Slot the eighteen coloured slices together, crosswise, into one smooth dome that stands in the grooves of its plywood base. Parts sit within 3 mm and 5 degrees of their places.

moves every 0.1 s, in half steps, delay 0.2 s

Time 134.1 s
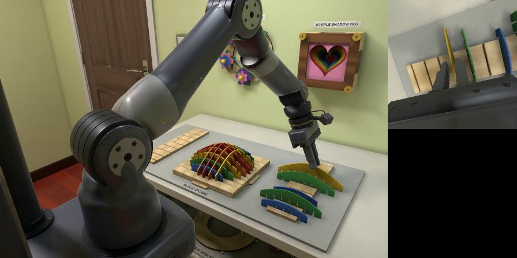C523 R587615436528593476436499423015e521504410

R500498500499502498486
hold
hold
hold
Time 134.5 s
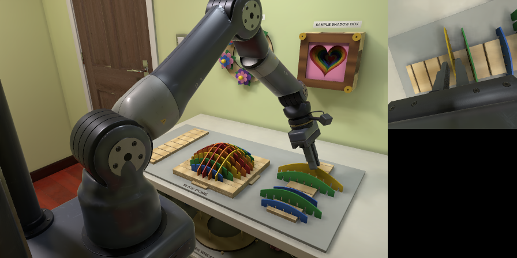C523 R587616436529592475435499424005e521505411

R499494498
R499478498
R497458499502498499500
R491432501502494499500
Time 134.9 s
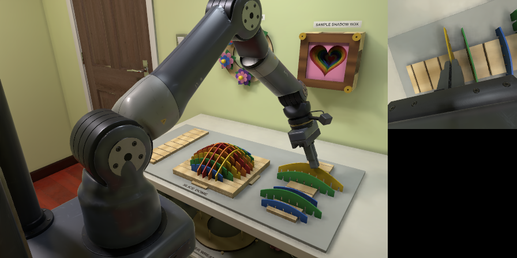C523 R587614436529592475436499424002e521504410

R481414507501490502500
R463424516501478502500
R448448522498470501500
R443468525497466499500
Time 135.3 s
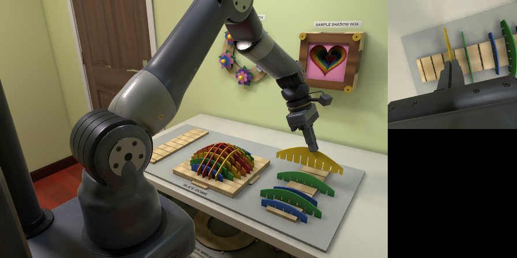C523 R583598438531593479443500418002e513493406

R444482527500464500500
R444490527501464502500
R441492526501466502500
R441492526500466500500
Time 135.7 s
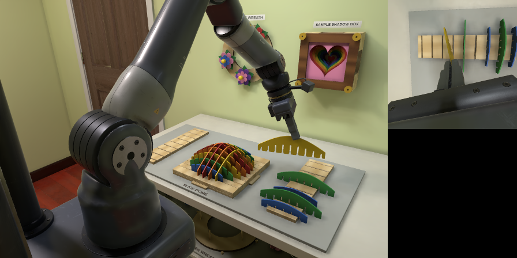C523 R571594444536593487468499405002e504486405

R441492526500464500500
R441492526501464502500
R443492525501466502500
R441492526500466500500
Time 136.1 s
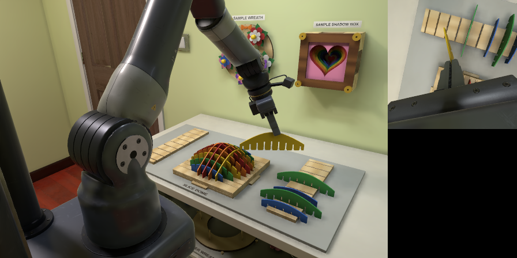C523 R559592450538593496491499400002e498482404

R441492526500464500500
R441490526500464500500
R441492526501466502500
R439492527501464502500
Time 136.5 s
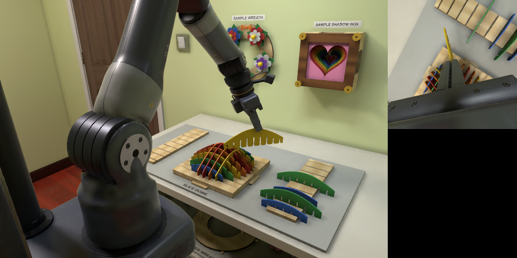C523 R545590457537593507521499402002e489477402

R441492526500464500500
R441490526500464500500
R438492526501464502500
R440492525501466502500
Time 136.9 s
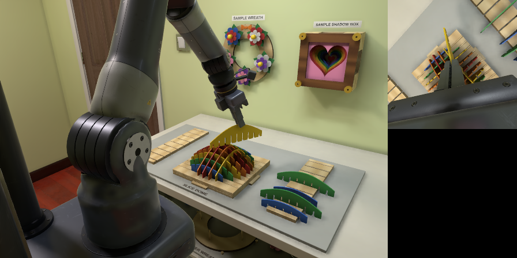C523 R534589463534593516544499410002e485475401

R441494526500466500500
R441500526500466500500
R445508524500468500500
R462520514501478502500
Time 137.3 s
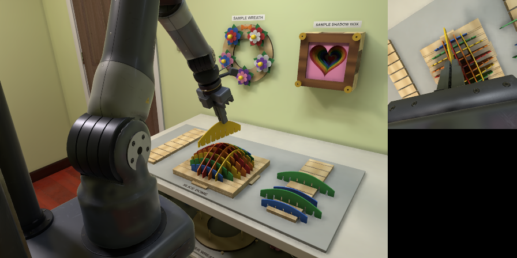C523 R519588470527593525569500427002e479473401

R478528506501488502500
R492520502500494500500
hold
hold
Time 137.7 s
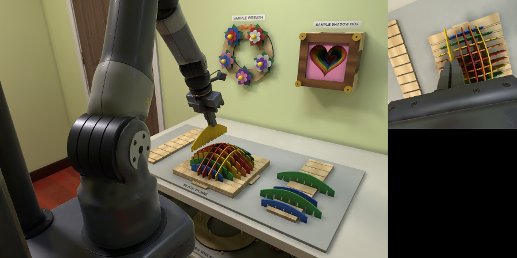C523 R513593473524593528576500435002e478475403

hold
hold
hold
R502498496
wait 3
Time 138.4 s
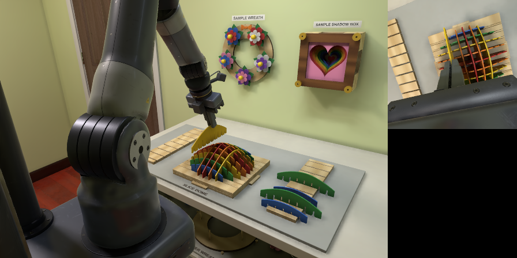C523 R513593473524593528577500436002e478475404

R502506499499500498500
R502512499496500498500
R502516499
R501518497
R501524497
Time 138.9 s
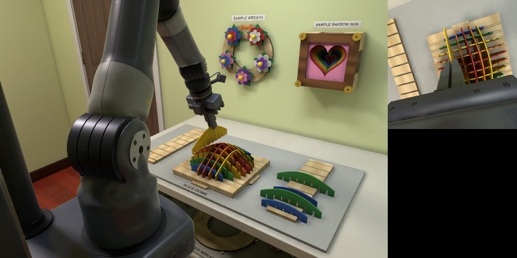C523 R513595473525593527577498436002e479476406

R499528498
R499532498
R499532498
R501530497
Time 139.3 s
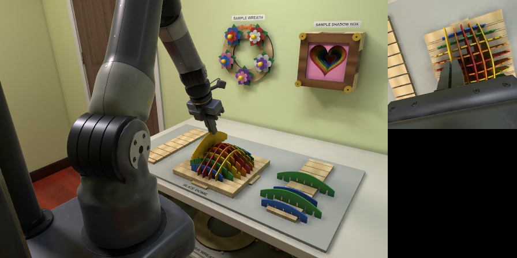C523 R513600473525593527577498436002e480479410

R501524497
R501520497
R499516498
R499510498
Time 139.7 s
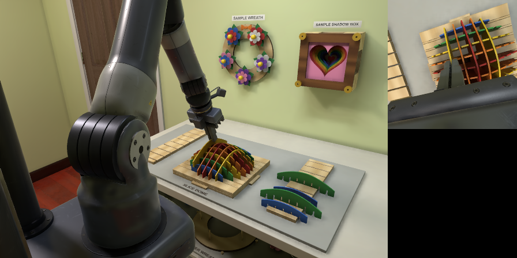C523 R513606473525593527577498436002e481481413

R501502497
hold
hold
R499498498500500500510
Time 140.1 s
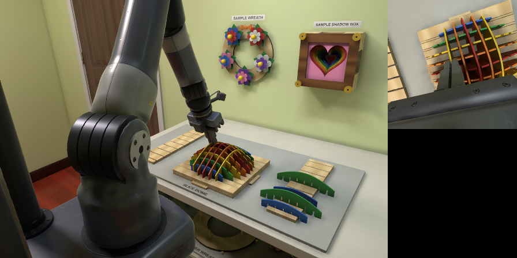C523 R513609473525593527577498436002e482483415

R499498498500500500506
hold
hold
hold
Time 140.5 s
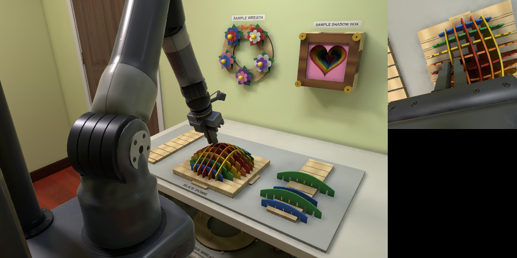C523 R513609473525593527577498436007e482483415

hold
R501476497
R504452495500502500500
R513434483500512500500
R524426467502522499508
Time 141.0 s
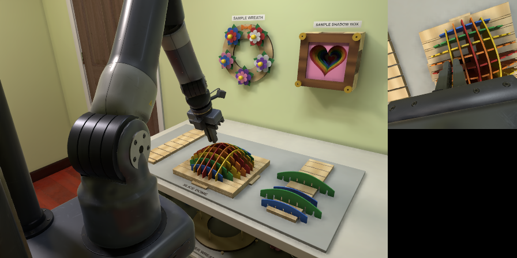C523 R513605473525593527576498436007e482481413

R535448453502530499500
R542480446500536500500
R547500446500538500500
R546508444500538500500
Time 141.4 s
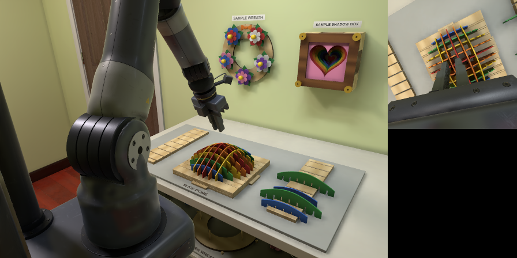C523 R520593463531593521561498421015e480474401

R545512443500538500500
R545512443500538500500
R543512444500538500500
R543512444499538498500
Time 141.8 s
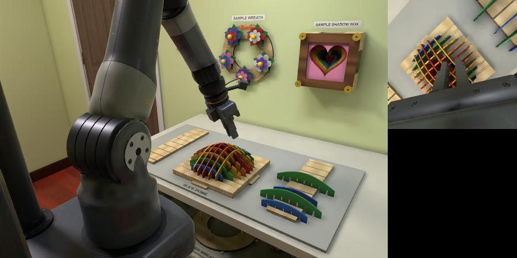C523 R529595453535593513538498408015e483474400

R544510445499538498500
R543510444500538500500
R543510444502536499500
R543512444502538499500
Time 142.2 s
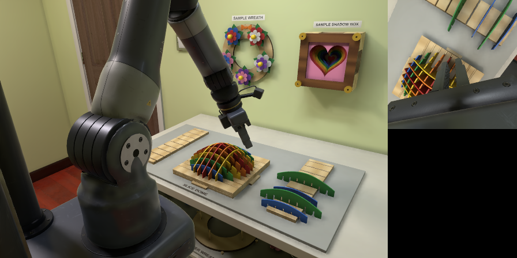C523 R539598440537593502510498401015e487475399

R541512445500538500500
R541512445500538500500
R541510445499538498500
R540510443499538498500
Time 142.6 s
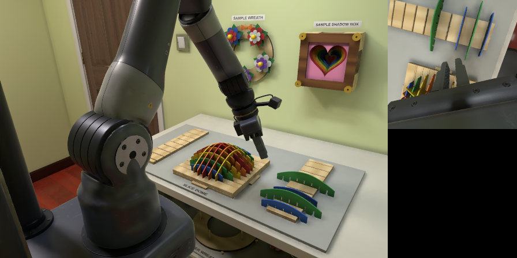C523 R548600428537593492481499402015e493476397

R539510444500536500500
R540512443500538500500
R540524446500538500500
R535534450500534500500
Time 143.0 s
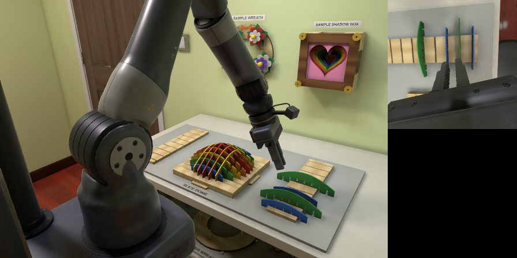C523 R558603414532593480450499413015e502479395

R523540468499522498500
R510540485
R502524496502502499500
hold
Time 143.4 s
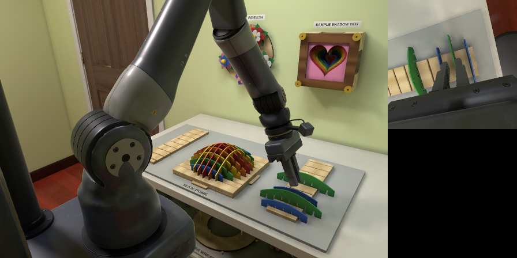C523 R563612407529592475436499423015e510485397

R499500498500500500500
hold
hold
R499510498
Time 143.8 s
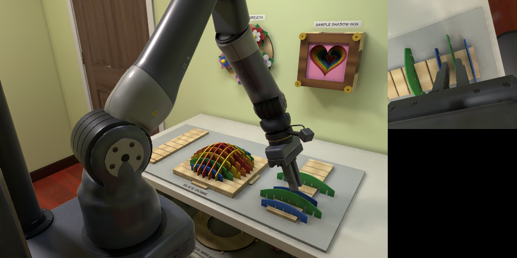C523 R563613407528593475436499423015e511486397

R499520498
R499524498
R499520498
R499512498
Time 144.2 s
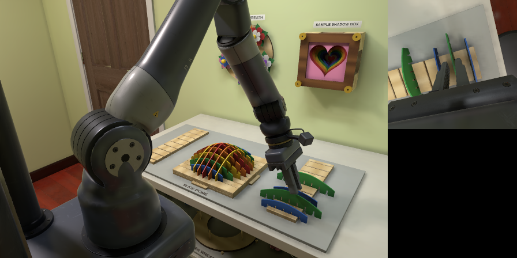C523 R563616407528593475436499423015e512487398

hold
hold
R499500498500500500486
hold
hold
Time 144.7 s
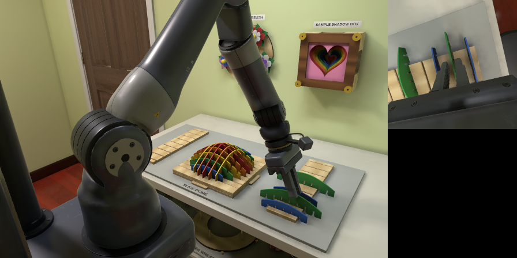C523 R563618407528592475436499423014e514489399

hold
R499494498
R499478498
R498458501500498500500
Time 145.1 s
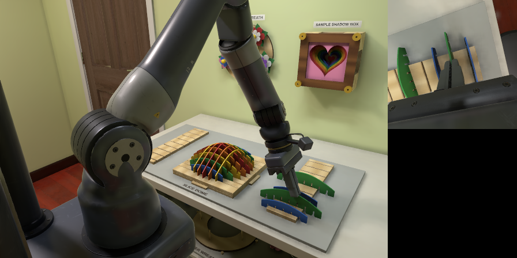C523 R563618407528592475436499423002e514489399

R493440511500488500500
R486434523500476500500
R480450533500470500500
R478472537500466500500
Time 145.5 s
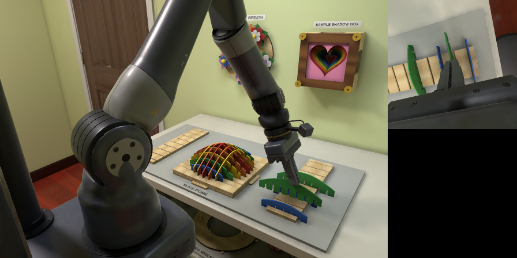C523 R562607409531593478443499418002e506482395

R479486538500462500500
R478492537500462500500
R476494538501462502500
R476494538501464502500
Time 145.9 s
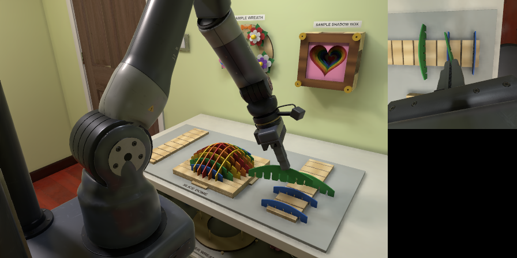C523 R558603417535592485465499406002e501479395

R476492538500464500500
R476492538500464500500
R476494538500464500500
R476494538500464500500
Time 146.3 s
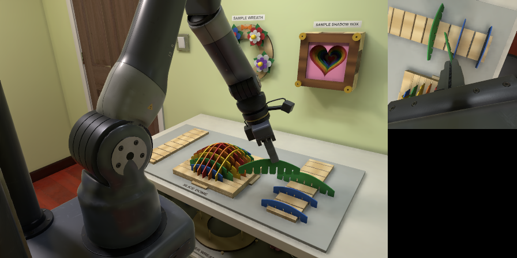C523 R552601427538593497496498400002e496477396

R476492538501464502500
R476492538501462502500
R476494538500462500500
R475494536500464500500
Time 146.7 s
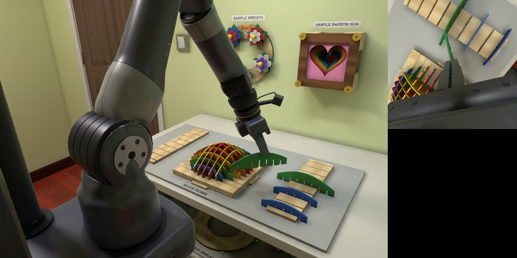C523 R547600434537593506520498402002e494476396

R475494536503464501500
R473492537501464502500
R476492538500464500500
R476494538500464500500
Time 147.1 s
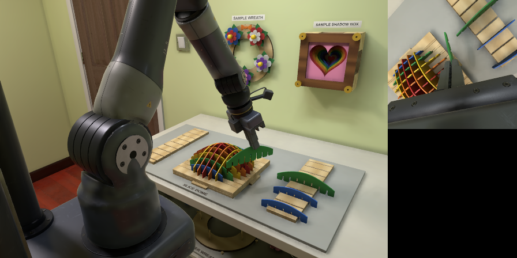C523 R541599444533593517550499413002e491475396

R475494536500464500500
R476494533500466500500
R481502526500474500500
R489510516500482500500
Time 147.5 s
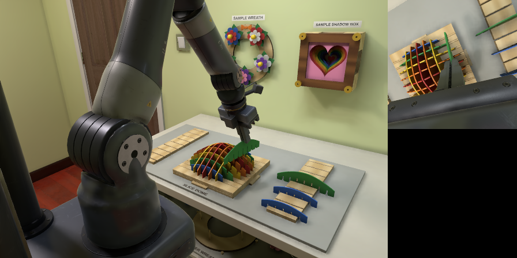C523 R536597452527593525571499430002e490475398

R494508506
R497502499503498501500
hold
R501498497500500500500
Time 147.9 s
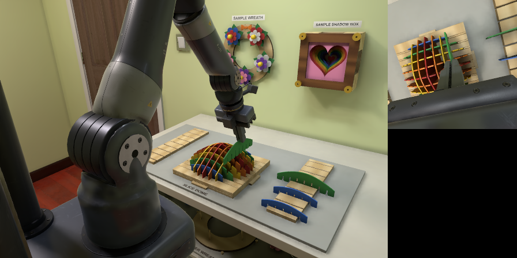C523 R534599455525593528577499436002e490476399

hold
hold
R500506500499500498500
R498512501
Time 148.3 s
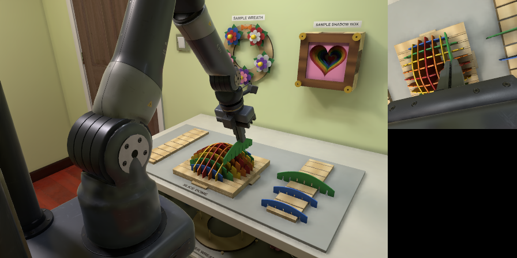C523 R534599455524593528577499436002e490476399

R498516501
R499518498
R501524497
R502528499
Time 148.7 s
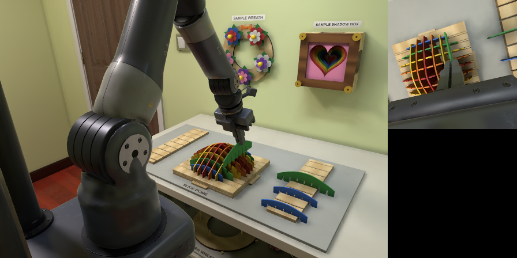C523 R534602455525593527577498436002e491477401

R499530498
R499524498
R499520498
R502516499
